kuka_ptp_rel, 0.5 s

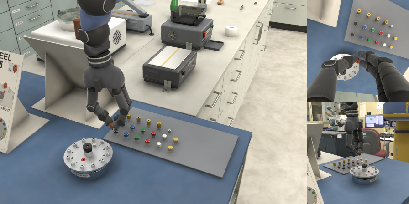R joints 100 8 -127 78 -60 22 -26, 838 7 119, -10 -1 -99, -99 -12 10, 1, tips 0 -12 176, 15 9 177, -15 15 179. Torso joints 868. Base. Camera 490 667 659, 27 -79 -55, -95 -32 0

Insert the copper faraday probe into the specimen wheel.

PTP_REL {A1 -3.27, A2 -6.21, A3 -0.82, A4 -11.36, A5 -1.65, A6 2.99, A7 -14.34}
GRIP(0.0)
SET_middle({middle_x 0.0, middle_y -1.0, middle_z -0.8})
